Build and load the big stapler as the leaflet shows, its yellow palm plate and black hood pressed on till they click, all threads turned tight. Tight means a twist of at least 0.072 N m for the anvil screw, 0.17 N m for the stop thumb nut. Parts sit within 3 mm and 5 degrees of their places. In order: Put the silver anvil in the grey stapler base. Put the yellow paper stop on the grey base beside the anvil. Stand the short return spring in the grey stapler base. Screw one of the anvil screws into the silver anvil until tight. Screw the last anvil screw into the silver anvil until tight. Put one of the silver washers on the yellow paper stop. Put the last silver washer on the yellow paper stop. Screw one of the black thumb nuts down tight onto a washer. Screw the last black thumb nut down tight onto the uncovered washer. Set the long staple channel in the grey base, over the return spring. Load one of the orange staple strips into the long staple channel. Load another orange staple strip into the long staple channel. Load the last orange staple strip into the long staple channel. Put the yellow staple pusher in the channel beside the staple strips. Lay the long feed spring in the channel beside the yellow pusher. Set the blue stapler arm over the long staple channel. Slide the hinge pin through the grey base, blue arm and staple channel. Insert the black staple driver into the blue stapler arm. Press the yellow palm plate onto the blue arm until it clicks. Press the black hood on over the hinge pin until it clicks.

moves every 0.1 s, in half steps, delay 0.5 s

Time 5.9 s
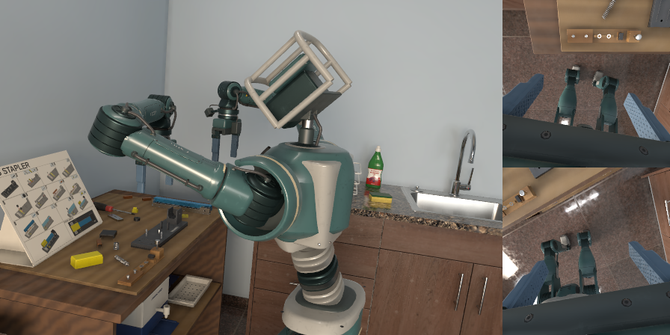C511 R484564599501600500544500590110e547521638 L441576536500600500543500590110e437529461

hold
B500499501
B501497502
B502493505
B503490507
B504486510
B505483512
B506480514
B507478516
B508475519
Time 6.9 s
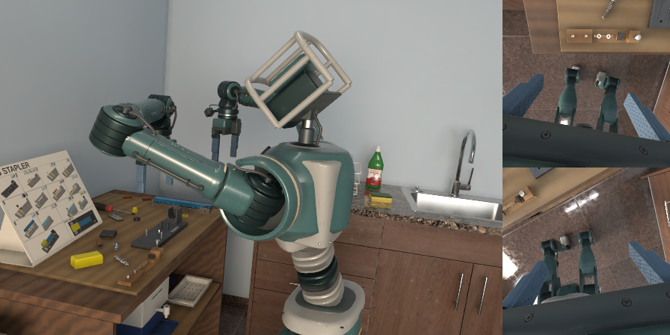C511 R484564600501600500543500590110e547521639 L441576536500600500542500591110e437529462

B509472521
B510470522
B511468523
B511466524
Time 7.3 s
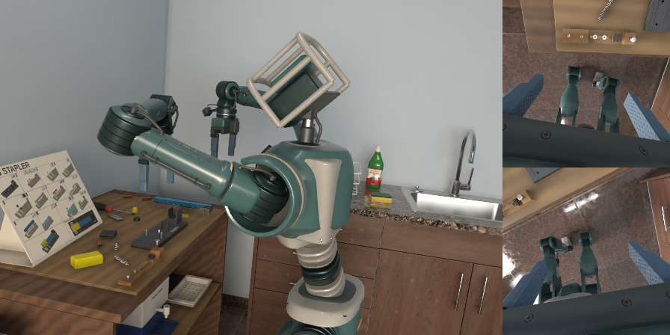C511 R482564606501600500540500592110e543521647 L442576540500600500539500592110e440529466

B511464526
B512464526
B512463527
B512462528
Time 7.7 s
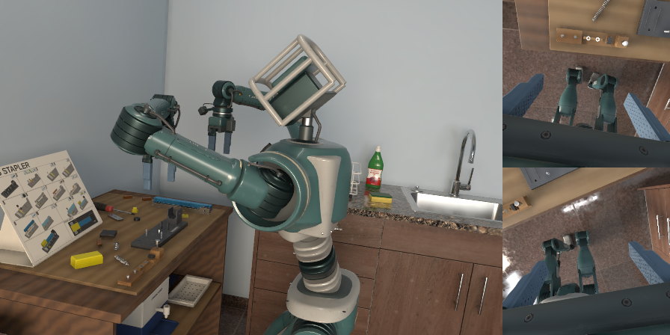C511 R478564614501600500534500594110e537521659 L442576546500600500533500594110e445529472

B512461528
B513462528
B513462528
B512463527
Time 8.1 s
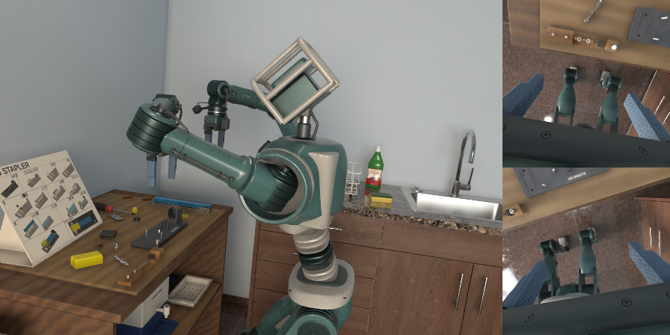C511 R472564625501600500527500596110e527521674 L442576554499600500526500597110e451529480

B512463527
B512464526
B511466525
B510468523
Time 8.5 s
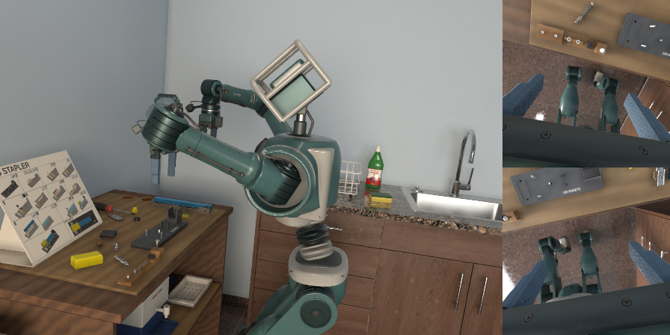C511 R465564636501600500519500598110e516521689 L441576563499600500518500598110e456529490

B509470522
B509472521
B508474519
B508476517
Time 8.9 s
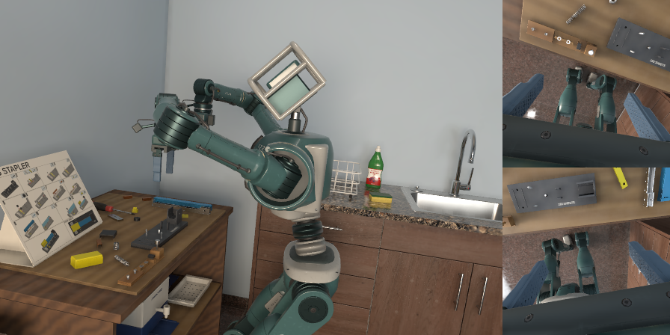C511 R457564646501600500511500599110e504521703 L439576571499600500509500600110e460529500

B507479515
B505483513
B504486510
B503489508
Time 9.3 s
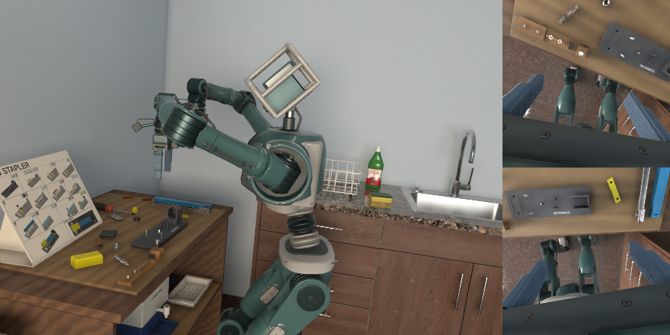C511 R451564654501600500504500600110e493521714 L437576578499600500503500600110e464529508

B502492506
B501496503
hold
hold
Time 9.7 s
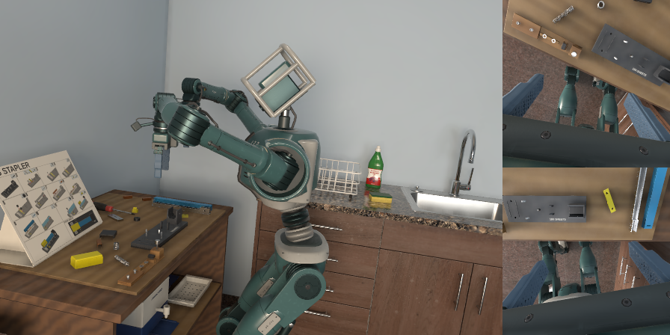C511 R445564659501600500499500600110e485521721 L435576583500600500498500600110e465529514

hold
hold
R486512499500504500494 L502496494500496500500
R468526499500510500478 L503494485500490500500
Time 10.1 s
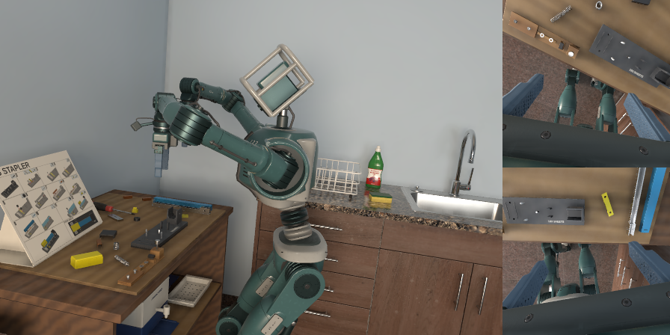C511 R443564661501600500497500600110e482521724 L435576584500600500496500600110e466529516

R448546500500518500500 L510500465500480500500
R431566500500524500475 L517512443500466500500
R420578499500526500500e459520478 L523528423500454500500
R415584498500528500476e457520471 L526542413500446500500
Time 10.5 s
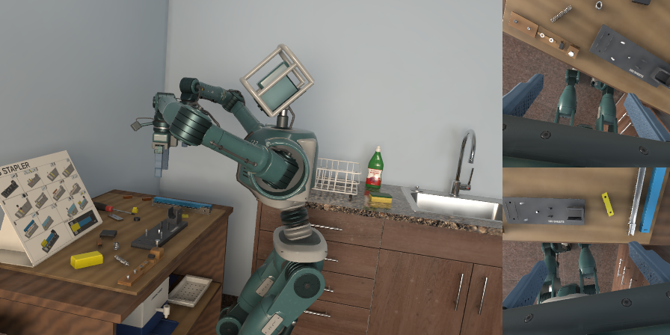C511 R443564661501600500497500600110e482521724 L435576584500600500496500600110e466529516

R415588498499528502500 L527550408498444499500
R415590498499528502479 L527554408498444499500
R416588501499528502500 L527556411501446498500
R417588499500528503492 L526558413501448498500e575540443
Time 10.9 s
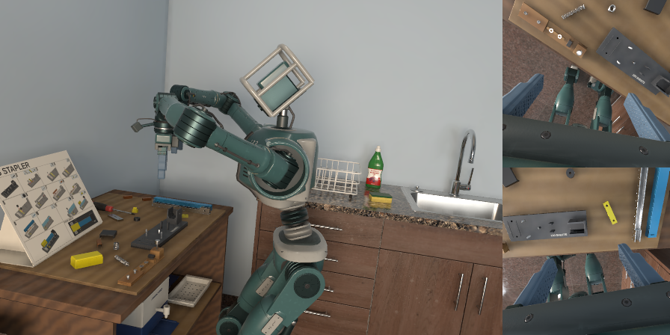C511 R433574661501600500510500600080e476525721 L437577577499600500480500598110e470530510

R418590497500528503500 L524558419498452499500
R420590499499526502500 L520554431498458499500
R418592500499526502500 L516542450500468500500
R421594500499526502500e458558435 L511526468500480500500
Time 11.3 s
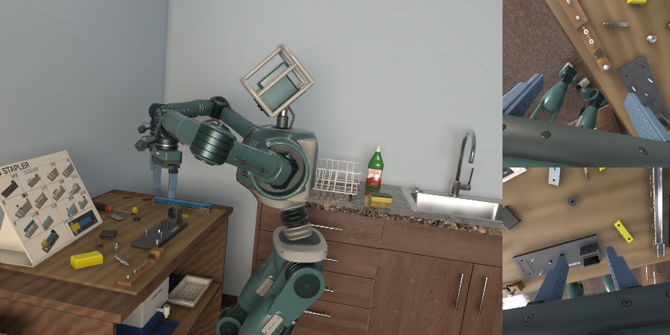C511 R415593660501600500530500595047e466531715 L443587557499600500442500582110e483538494

R430590498499524502500e465560433 L503512485
R441580499500520503500e471564437 L501504496500498500500
R461560499500512503500
R478538499499506502500 L500500500
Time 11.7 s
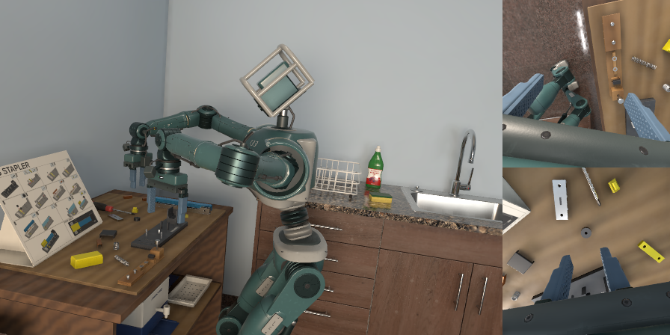C511 R397613660501600500549500587039e455541705 L449600540500600500417500555110e499547484

R490518500
R496506499502502501500
hold
hold
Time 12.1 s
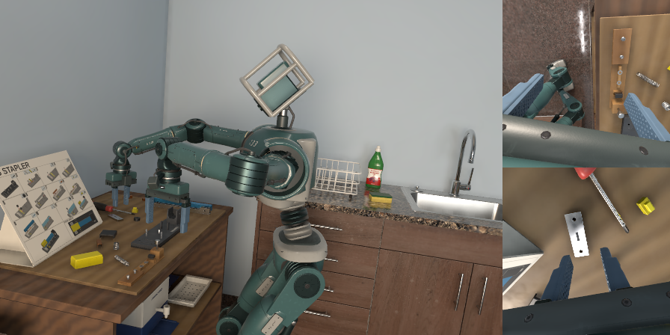C511 R382632660501600500563500577039e447555690 L450604535500600500412500547110e503550482

R500506500
R499514502
R499524502
R499528502501502498500
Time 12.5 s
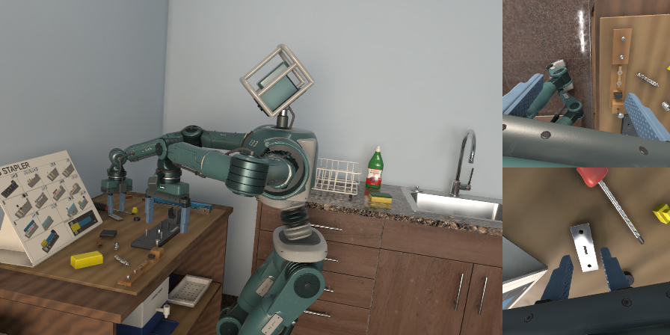C511 R379637660500600500566500575039e446560686 L450604535500600500412500547110e503550482

R497522500
R498514499
R500506500
hold
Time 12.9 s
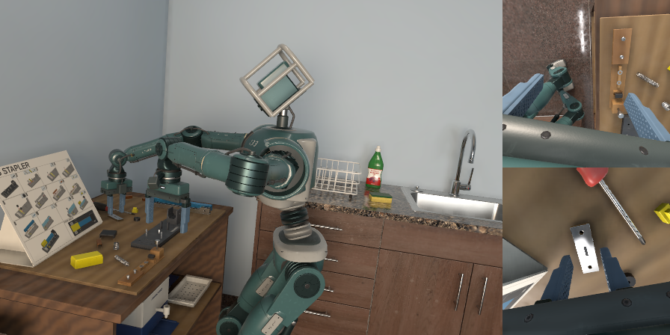C511 R379639660500600500566500575039e446561686 L450604535500600500412500547110e503550482

hold
R500500500500500500462
hold
hold
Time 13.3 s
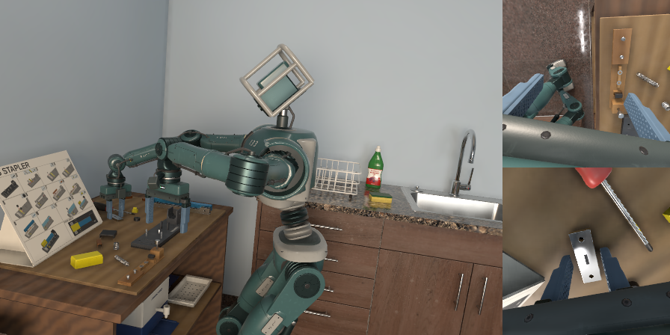C511 R379643660501600501567499575039e446564683 L450604535500600500412500547110e503550482

hold
hold
hold
R502492497
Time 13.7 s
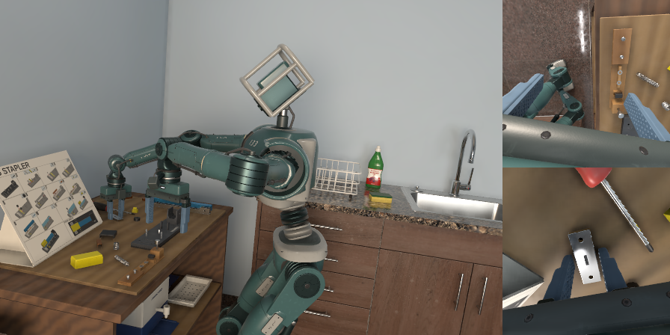C511 R379644660501600501567499575030e446564683 L450604535500600500412500547110e503550482

R508482489500498500500
R521472471500492500500
R536466450500488500500
R553466430500484500500
R561470418500482500500
R567474410500480500500
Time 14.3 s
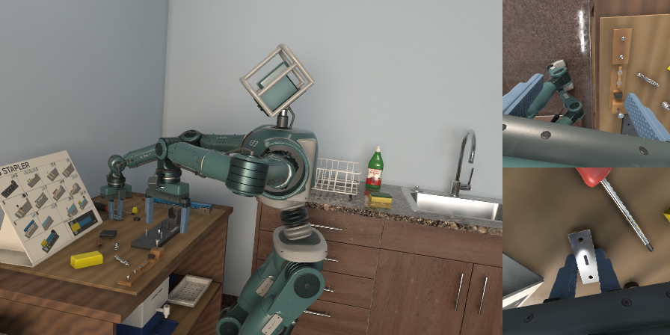C511 R379643660501600501567499575026e446564684 L450604535500600500412500547110e503550482

R568474409500478500500
R567474410498478499500e498466472
R566474409498480499500
R568478409498480499500
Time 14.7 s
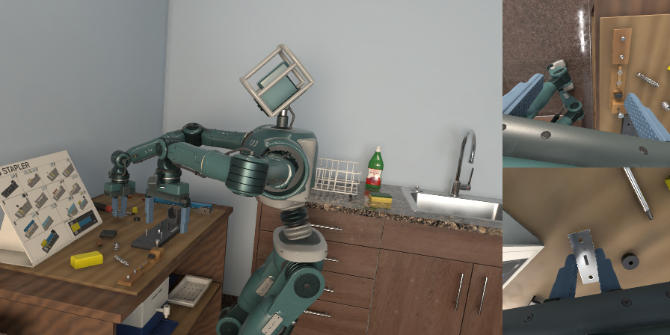C511 R387637650500600501560499580026e446556687 L450604535500600500412500547110e503550482

R567484410500480500500
R566496409500480500500
R564510415498480499500
R554528428498482499500
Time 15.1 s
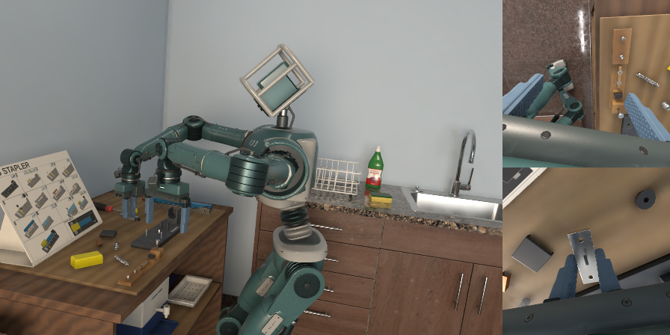C511 R401631630500600501547500588026e446549684 L450604535500600500412500547110e503550482

R541538443500486500500
R526536464500492500500
R512526484
R504512495
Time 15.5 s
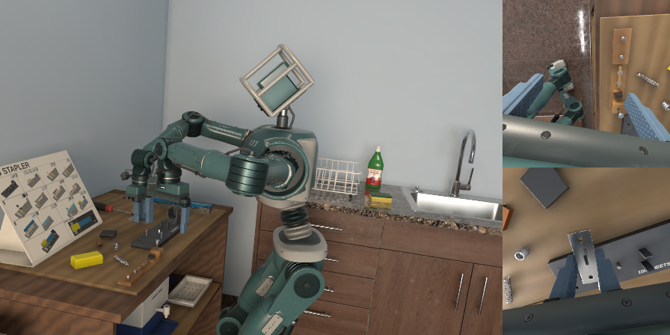C511 R416628610500600500533500595026e446545673 L450604535500600500412500547110e503550482

R501504498
hold
hold
R498502499
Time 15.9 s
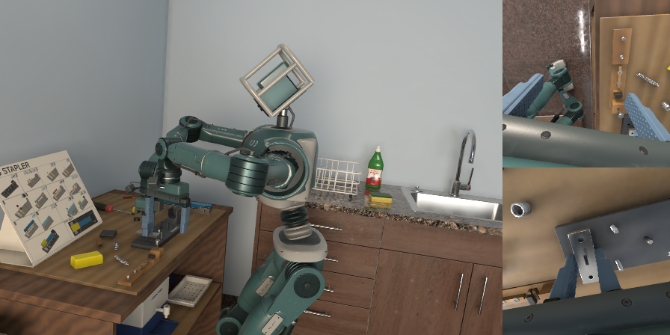C511 R425635598500600500522500597026e445549664 L450604535500600500412500547110e503550482

R497504498
R497508498501500498500
R497510500
R500510500
R500506500
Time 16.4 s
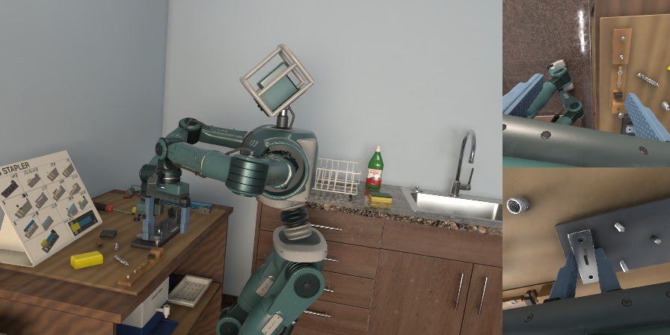C511 R426637597500600500522500597026e445550663 L450604535500600500412500547110e503550482

R500504500
hold
hold
R500500500500500500510
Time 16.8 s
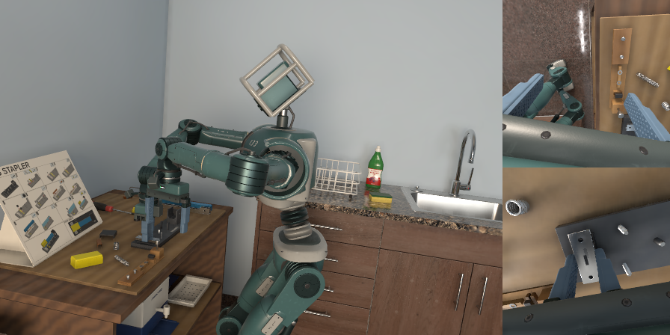C511 R425638597501600500522499597026e445552662 L450604535500600500412500547110e503550482

R500500500500500500508
hold
hold
hold
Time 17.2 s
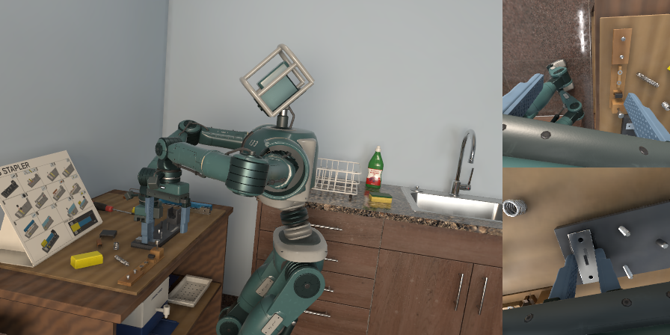C511 R425639597501600500522499597026e445553662 L450604535500600500412500547110e503550482

hold
R500490503
R501476508
R505462528500496500500e502466531
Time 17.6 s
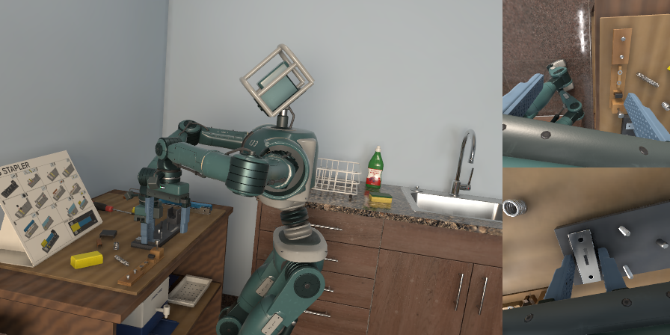C511 R425639597501600500522500597034e445553662 L450604535500600500412500547110e503550482

R508454550500492500500e504456552
R509452576500488500500e508456577
R513456595500484500497e515458595
R514462607500484500500
R516466611501484498500
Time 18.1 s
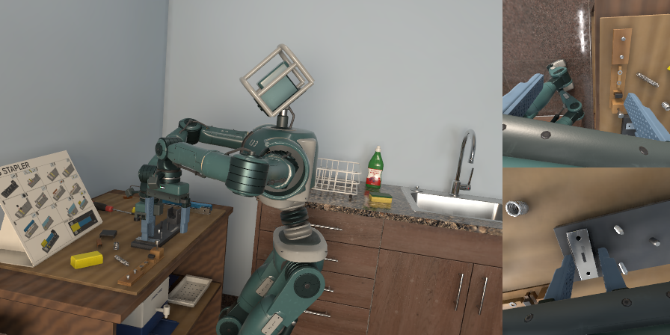C511 R425636598501600500522499598034e445551663 L450604535500600500412500547110e503550482

R518468612501484498500
R517472613503482500500
R516480615503482500500e555486599
R514490614501482498500
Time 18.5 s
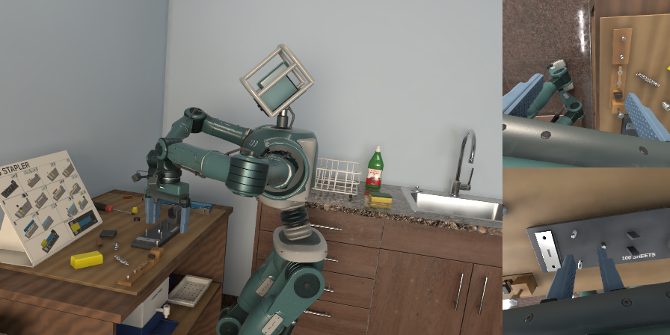C511 R428626616500600500512500599031e447541679 L450604535500600500412500547110e503550482

R516502615501482498500
R515516612502484501500
R514534604502486501500
R514550594501486498500e556550563
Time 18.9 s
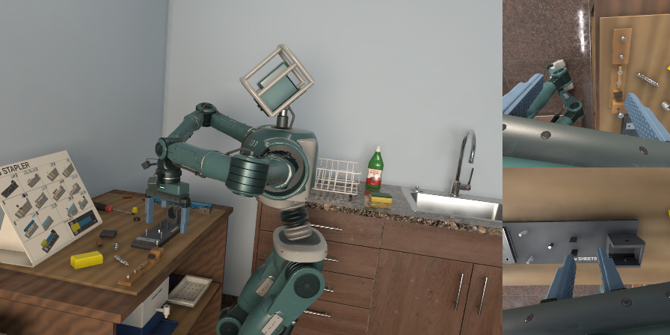C511 R431619640500600500500500600031e456537703 L450604535500600500412500547110e503550482

R511564577501488498500e545560550
R507568562502490501500e534554535
R504552542502494501500e522534521
R502532521
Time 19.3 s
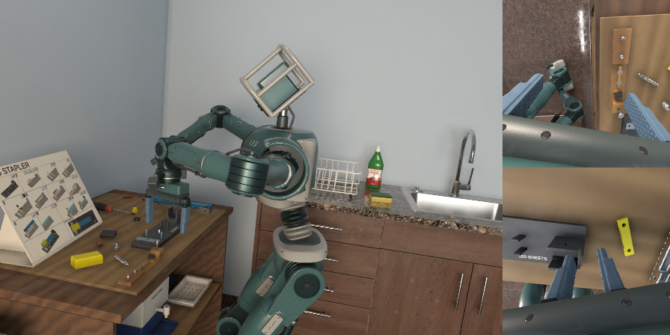C511 R435621665500600500487500599031e470539723 L450604535500600500412500547110e503550482

R500516507
R500506503
hold
hold
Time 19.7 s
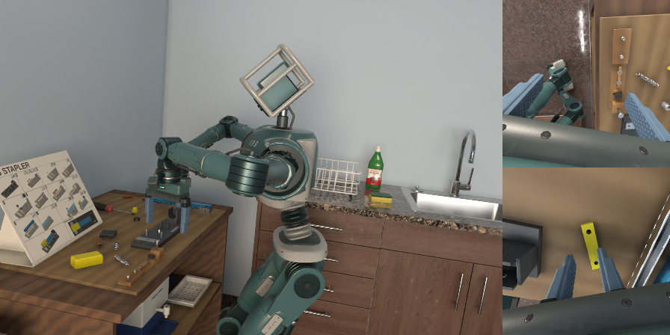C511 R437634680500600500478500598031e480551735 L450604535500600500412500547110e503550482

R501506498
R501514498
R501522498498500499500
R501524498
R500520500
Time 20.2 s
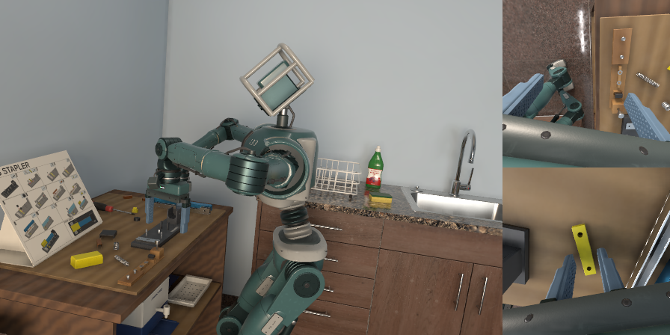C511 R437637682500600500478500598031e481553736 L450604535500600500412500547110e503550482

R500514500
hold
hold
R500500500500500500470
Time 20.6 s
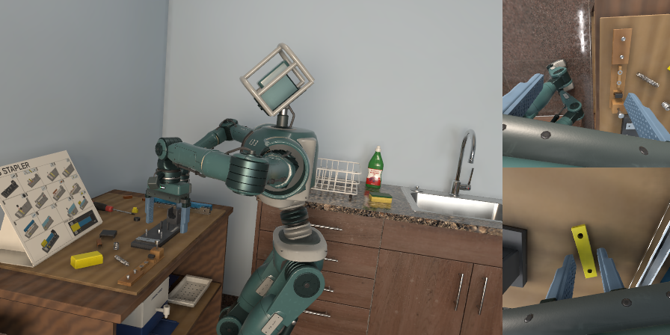C511 R438640682500600500478500598031e480554735 L450604535500600500412500547110e503549482

hold
hold
hold
hold
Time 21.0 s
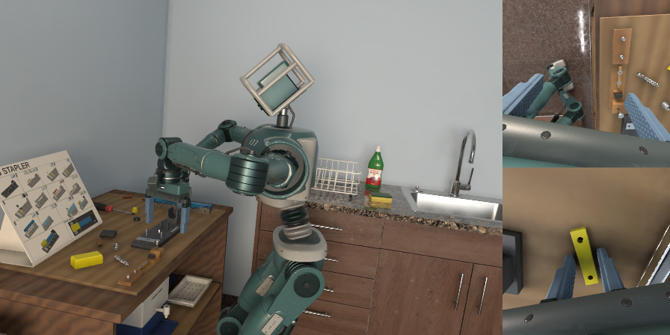C511 R438643682500600500478500598031e480555735 L450604535500600500412500547110e503549482

hold
R501488496
R498472489500502500500
R497450473500506500500
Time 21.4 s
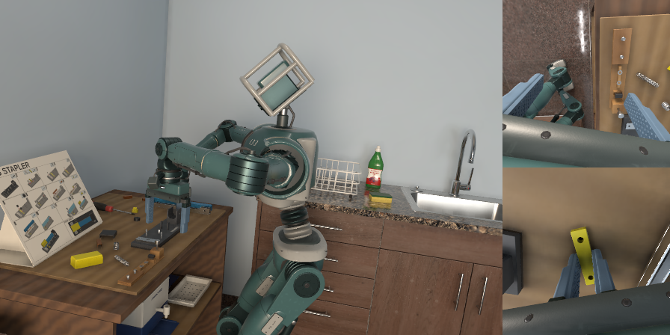C511 R438643682500600500478500598017e480555735 L450604535500600500412500547110e503549482

R494432456501508498500
R493422438500510500500e468458469
R492422425500512500500e459458461
R489436413500516500500e449464448
R487456402500518500500e438468433
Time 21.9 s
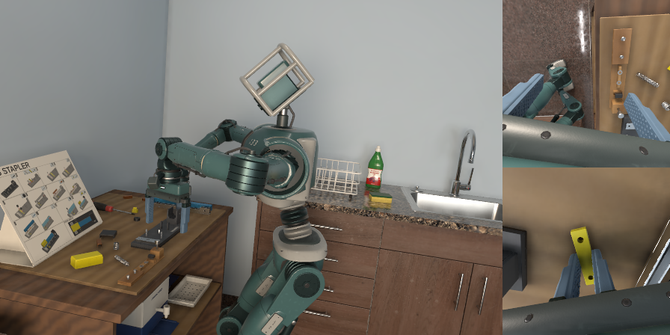C511 R437640681500600500479500598017e480554735 L450604535500600500412500547110e503549482

R486478393500518500500e433478419
R486498386500518500500e432488409
R484516385500520500500e435500402
R483524387497520500500e444510400
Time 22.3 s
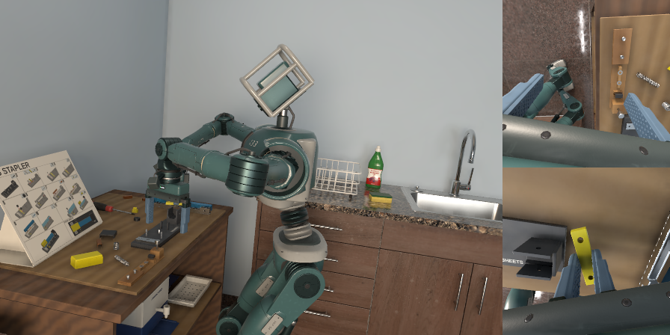C511 R436624668500600500486500599017e474547729 L450604535500600500412500547110e503550482

R485530388497520500500e452516399
R485534391499520502500
R487536405499516502500
R489536423499512502500
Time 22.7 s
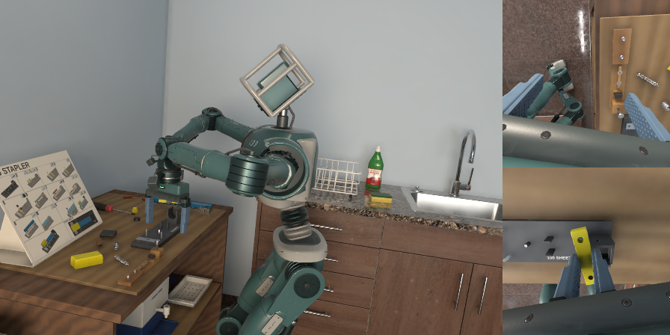C511 R433619645500600501500499600017e459542712 L450604535500600500412500547110e503550482

R492530453499508502500
R495524476499504502500
hold
R500504500
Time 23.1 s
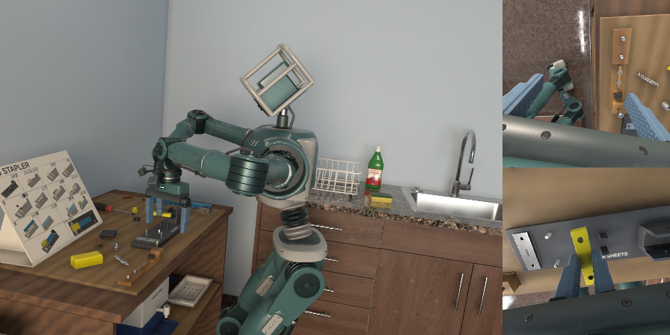C511 R430625621501600501516499599017e448545688 L450604535500600500412500547110e503550482

hold
hold
R497504500
R498508499
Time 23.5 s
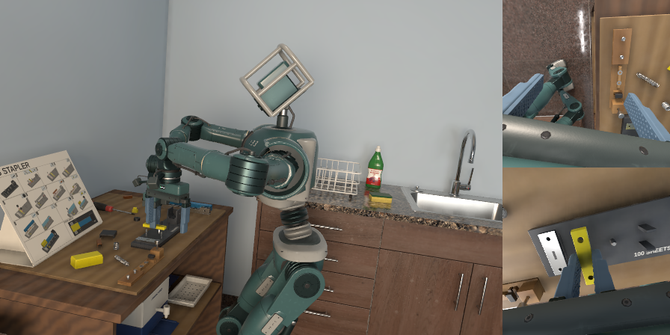C511 R428631609500600501522499598017e445550677 L450604535500600500412500547110e503550482

R500512500
R500514500
R500518500
R500518500501500498500
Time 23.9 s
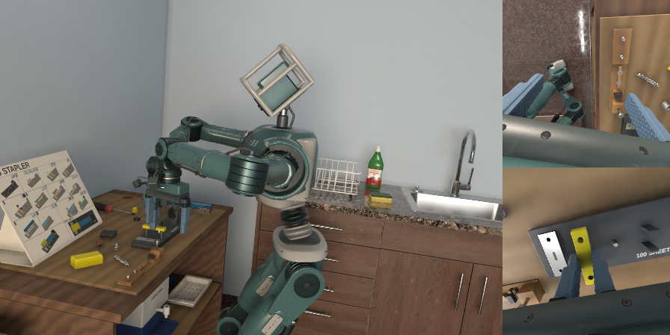C511 R428632609500600500522500598017e445550677 L450604535500600500412500547110e503550482

R500518500
R500516500
R500512500
R500508500
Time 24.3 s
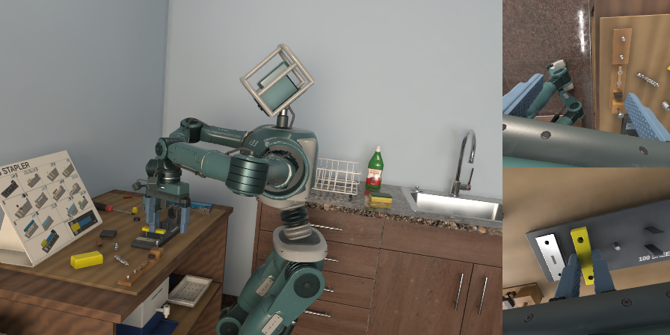C511 R428635609500600500522500598017e445551676 L450604535500600500412500547110e503550482

hold
R500502500
hold
hold
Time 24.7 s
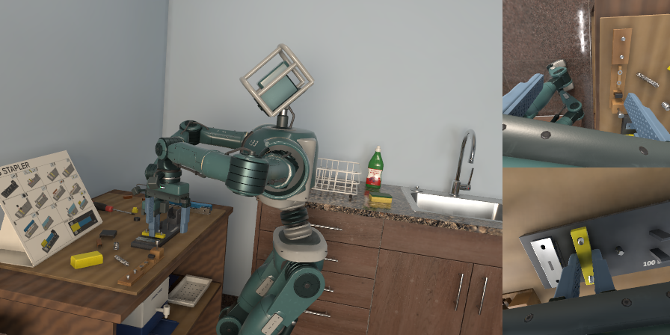C511 R428638609500600501522499598017e445554675 L450604535500600500412500547110e503550482

R500500500500500500510
R500500500500500500508
hold
hold
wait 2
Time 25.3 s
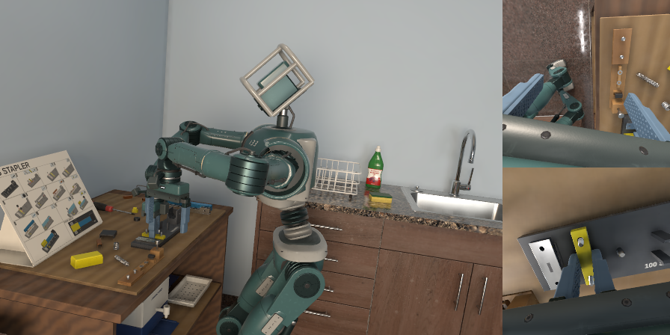C511 R428639609500600501522499598017e445554675 L450604535500600500412500547110e503550482

R500490500 L489502512500500500493
R501478506500502500500 L477506525500498500474
R505462521500506500500 L460514545
R510452541500512500500 L444524561500498500464
R515450565500520500500e518454567 L435530574
R520452586500526500500 L429534577500498500461
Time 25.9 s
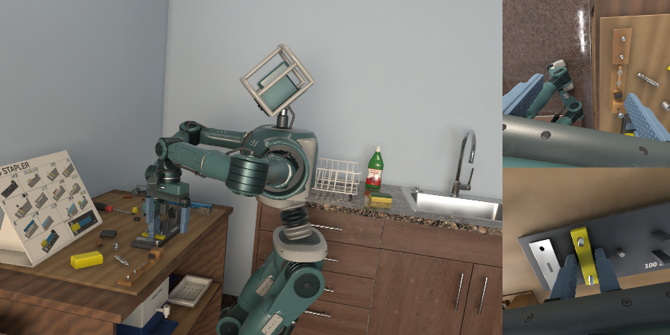C511 R428639609500600501522499598025e445554675 L450604535500600500412500547110e503550482

R522456600500530500500 L428538579e410496570
R524458606500530500500 L428540579499498502469e416502575
R526460608501532498500 L429544577e424512578
R524460606501532498500 L431544576502498501486e433520580
